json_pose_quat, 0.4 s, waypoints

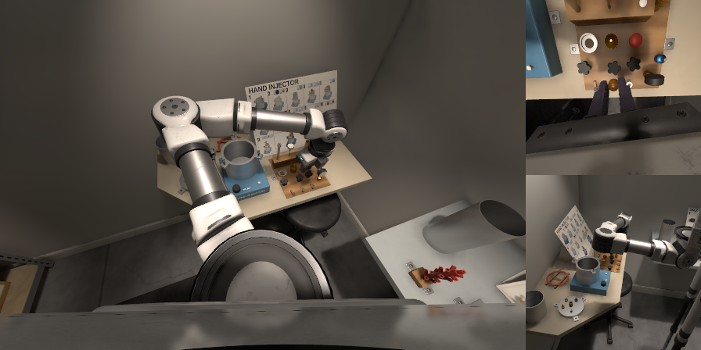R 634 -167 108, 16 8 -98, 47 -88 1, 17. Base. Head -1 55. Camera 242 -1 623, 57 -1 -82, -2 -100 0
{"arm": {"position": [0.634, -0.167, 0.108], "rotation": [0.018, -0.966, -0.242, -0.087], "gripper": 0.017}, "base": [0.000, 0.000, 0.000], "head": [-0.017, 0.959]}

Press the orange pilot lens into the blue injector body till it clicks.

{"arm": {"position": [0.613, -0.025, 0.105], "rotation": [0.023, -0.965, -0.246, -0.088], "gripper": 0.000}, "head": [-0.018, 0.959]}
